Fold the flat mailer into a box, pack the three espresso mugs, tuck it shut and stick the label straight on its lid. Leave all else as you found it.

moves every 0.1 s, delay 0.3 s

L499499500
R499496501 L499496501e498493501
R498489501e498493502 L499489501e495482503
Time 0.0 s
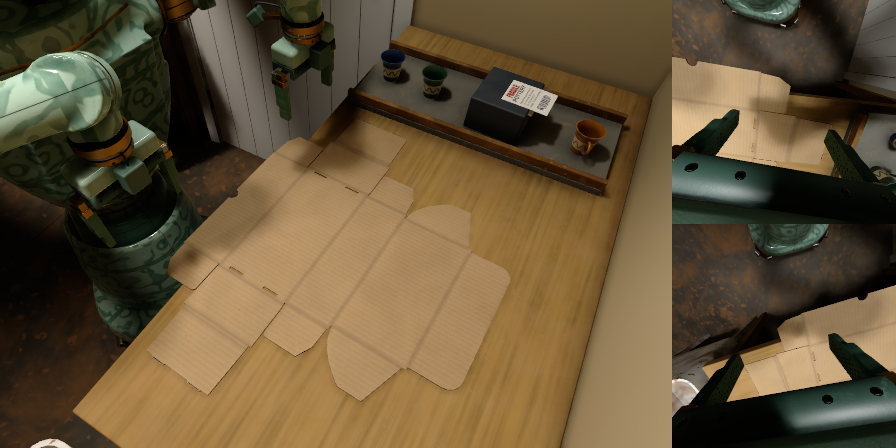C554 R431634354500600500561500580110e370580314 L489639423500600500560500580110e494599493

R498480502499500499500e496487503 L498481501499500499500e492472504
R498475501e496481505 L497474501e490467503
R499473501e495477507 L498473501e491466503
R499477501e496479506 L500477501e492471501
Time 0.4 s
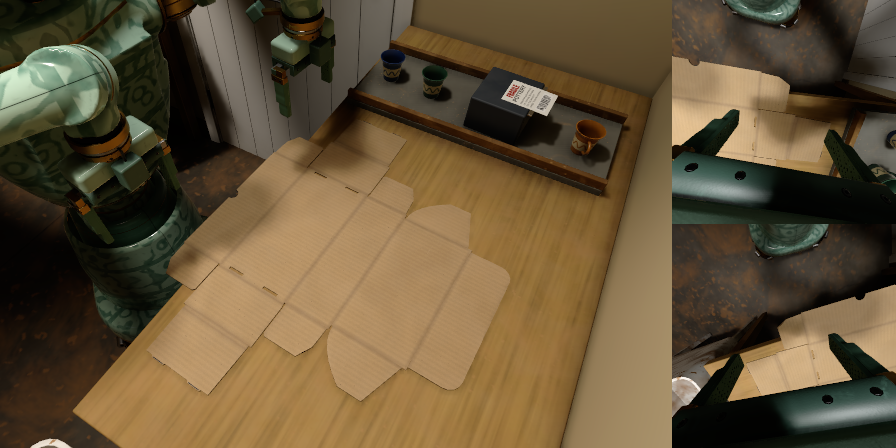C554 R431629354500600500561500580110e369578315 L488634423500600500560500580110e492592494

R500479500e496479506 L501479500e492473501
R500481500e497481505 L500481500e493476500
R499480500e497480505 L499479500e493474500
R500479499e497479506 L500479500e493473499
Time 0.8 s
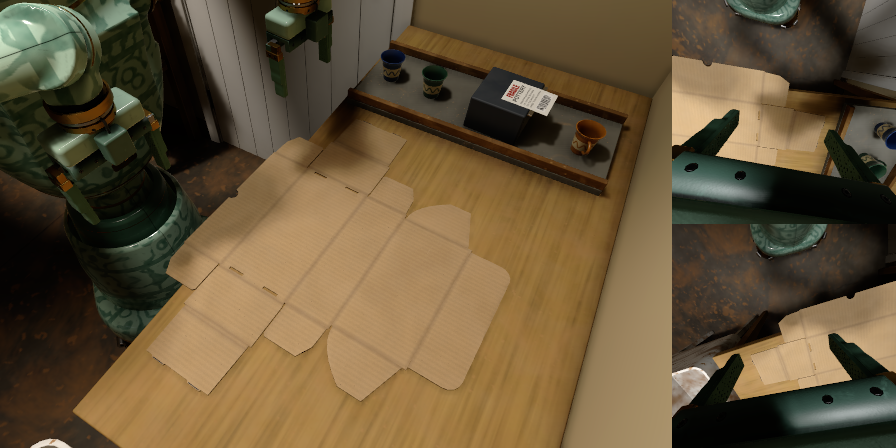C554 R431619354501600500561500580110e368568318 L488624423500600499560500580110e488579494

R501483499500500500500e498481505 L500483500500500500500e494475499
Re500488503 L501492500e496483499
R501499500
L500501500501500500500
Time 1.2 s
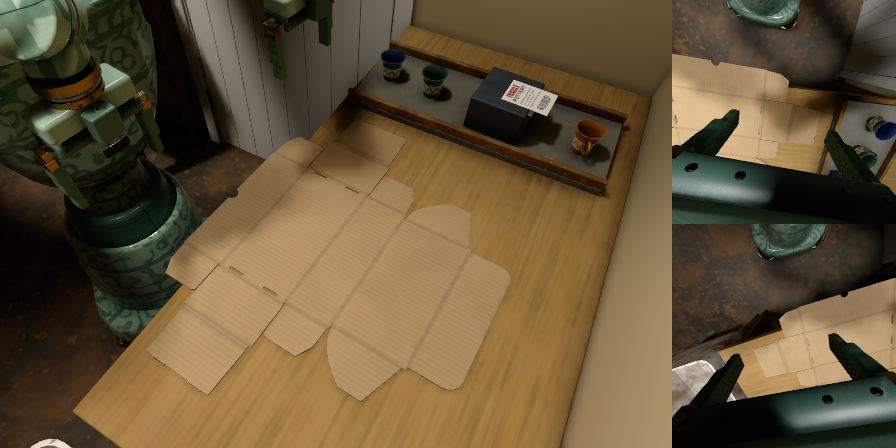C554 R431611354500600500561500580110e366560320 L488616423500600500560500580110e486569494

R500499500501500500500
L500498500500500500500
R499498500500500500500
B501503499
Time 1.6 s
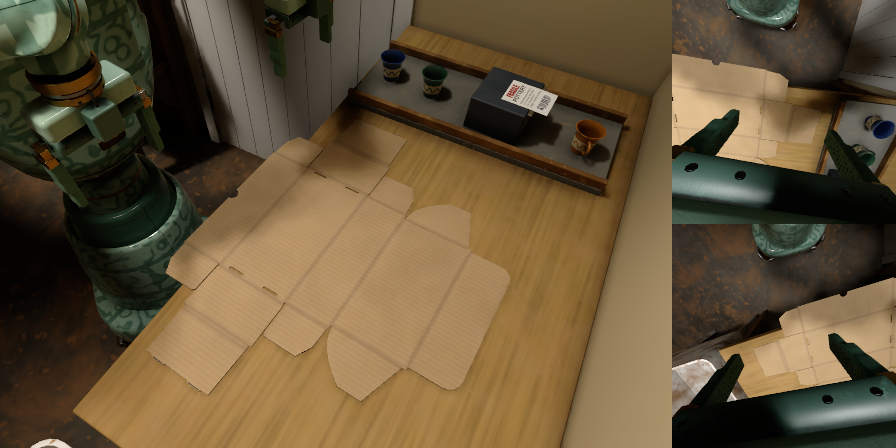C554 R431611354500600500561500580110e367559320 L489616423500600501560500580110e485567494

B505510496
B510520493
B515529490
B518536487
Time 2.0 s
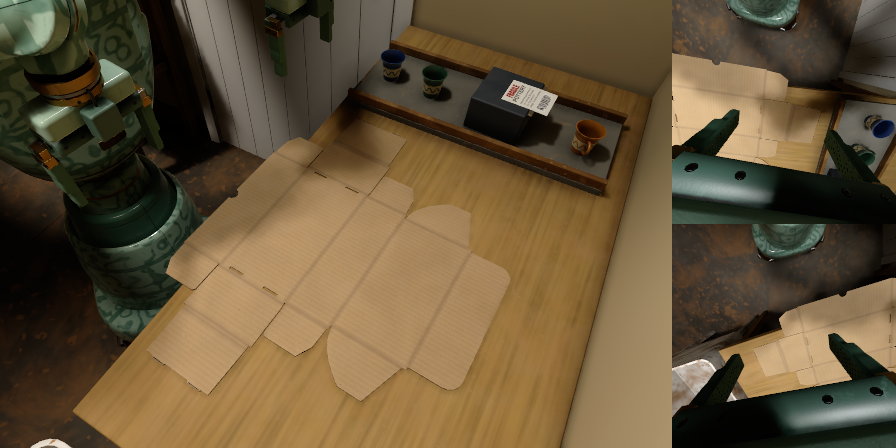C554 R432611354500600500561500579110e367559321 L490616423500600500560500580110e487567494

B521541485
B522544484
B523544484
B522542484
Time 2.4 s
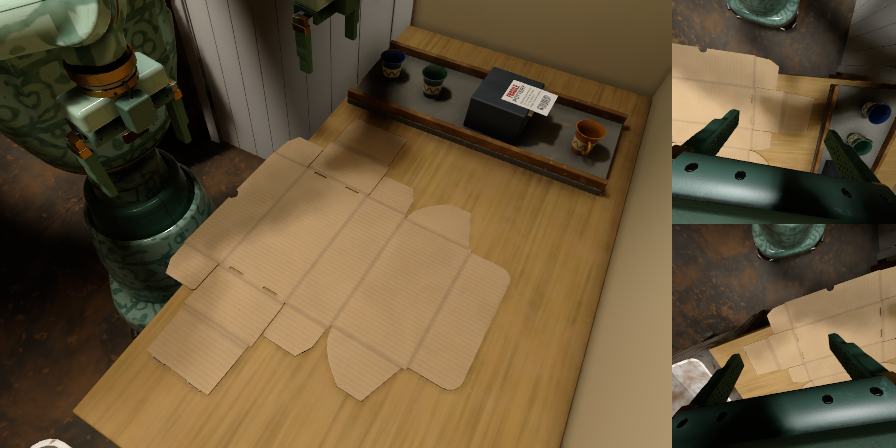C554 R443611358500600500564500577110e377559327 L503616425500600500563500578110e503567497

B519537486
R498499500 L498499499 B515530489
B510521492
B505511496
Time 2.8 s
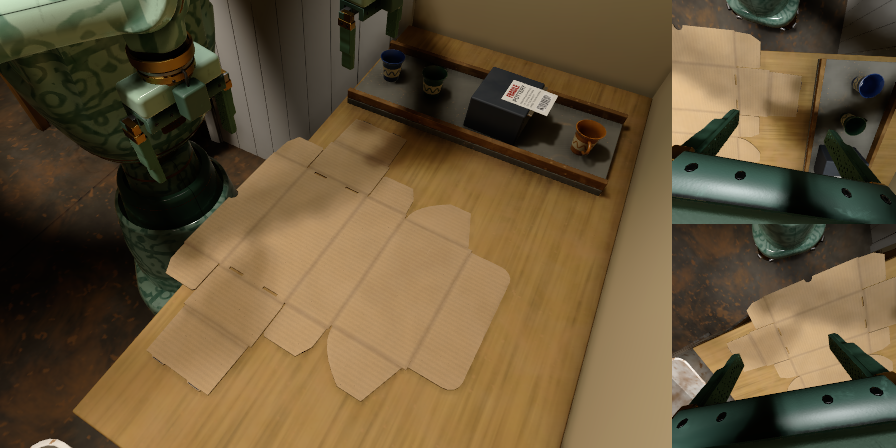C554 R457611363500600500567500574110e390559335 L520616427499600500566500575110e523567499

hold
hold
hold
hold
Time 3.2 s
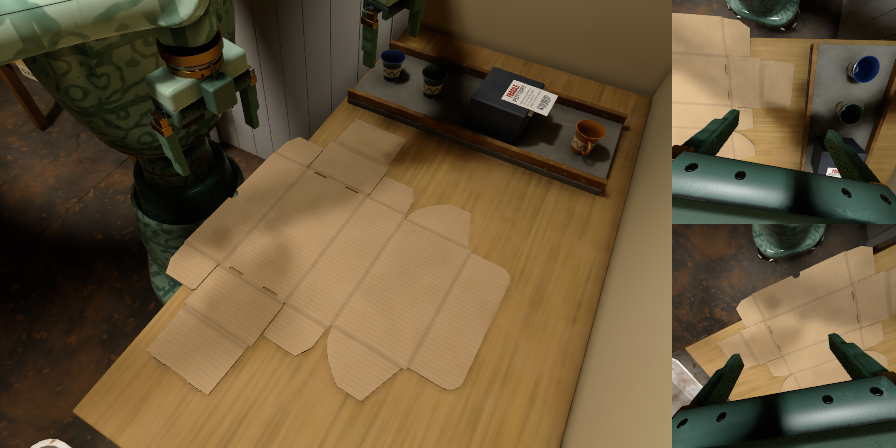C554 R461611365500600500568500573110e394559338 L526616428499600500567500574110e529567499

hold
hold
R500500503501501499500
R502501506503502499500
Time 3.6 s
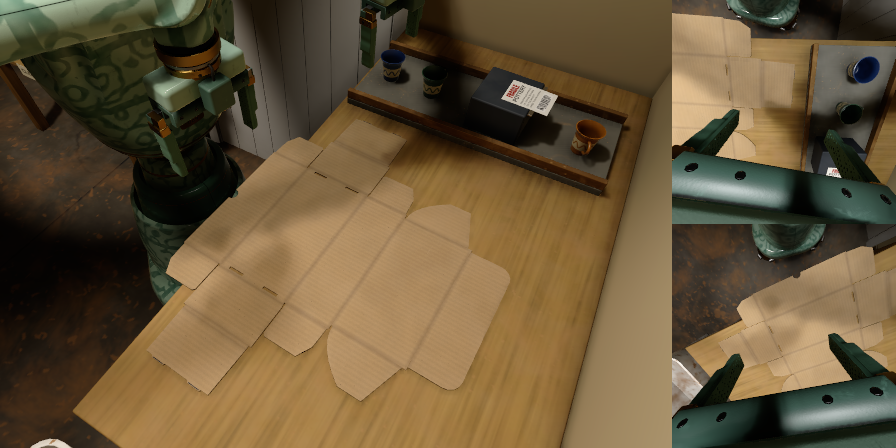C554 R461611365500600500568500573110e394559338 L525616428500600500567500574110e529567499

R504502510506503498500e500502499
R505503515509505497500e498501499
R506503520512507496500e498505497
R508503524514509496500e500509496
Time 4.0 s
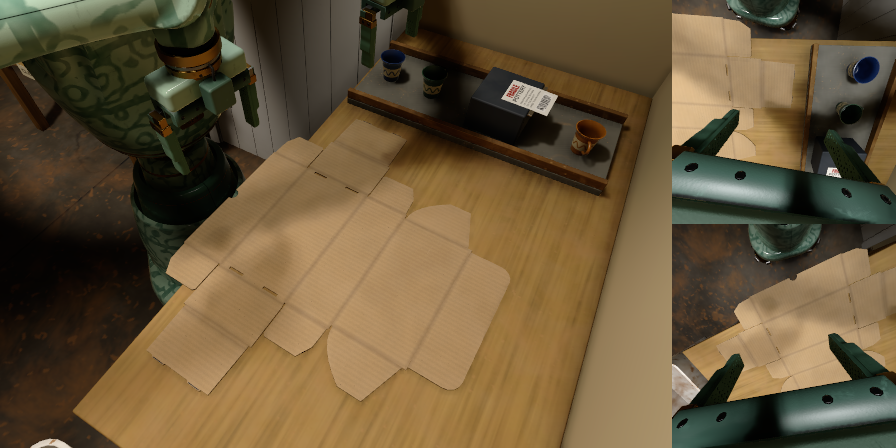C554 R462611367502600505570496571110e394560337 L525616428500600500567500574110e529567499

R510501528517511496500e498508496
R512499531521513496500e498509496
R514495534524516496500e497510495
R515490537528519498500e497511495
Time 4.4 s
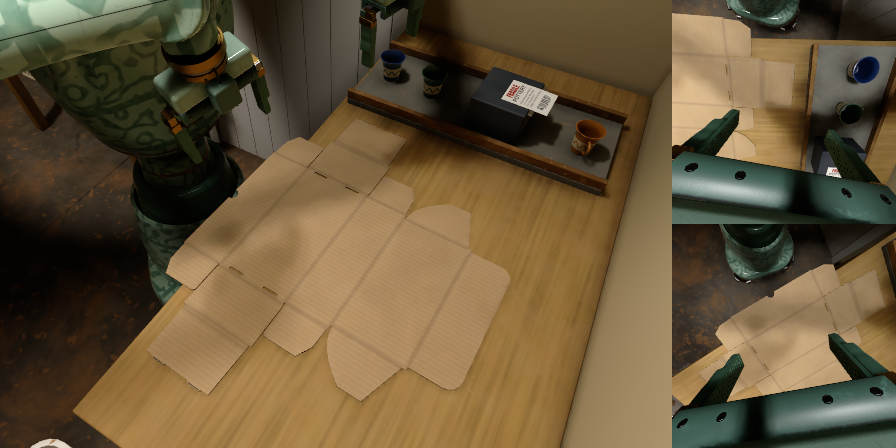C554 R465613376508597523577479560110e394562336 L525616428500600500567500574110e529567499

R517484538531522500500e497514494
R520479537535525502500e497516493
R523471532538527504500e496515494
R525467526541530507500e495516494
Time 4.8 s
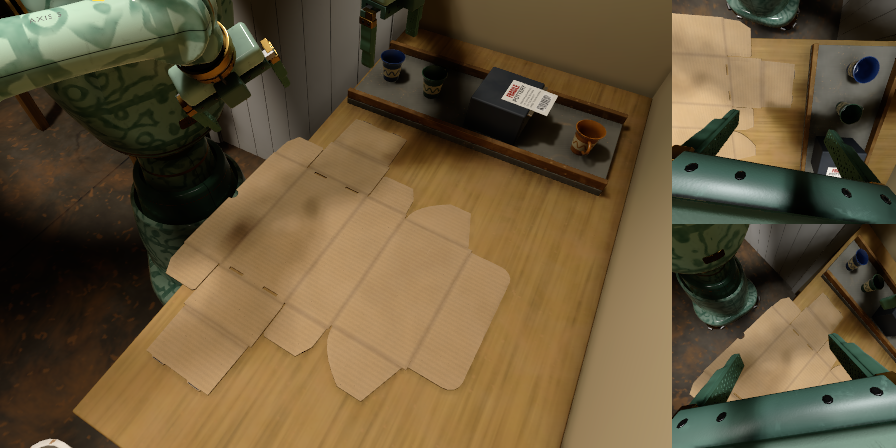C554 R472609391521582554588460525110e393567334 L525616428500600500567500574110e529567499

R528463517544532511500e494516494
R531460506548533515500e494518494
R533461493550534518500e494520494
R535466479552535521500e495520495
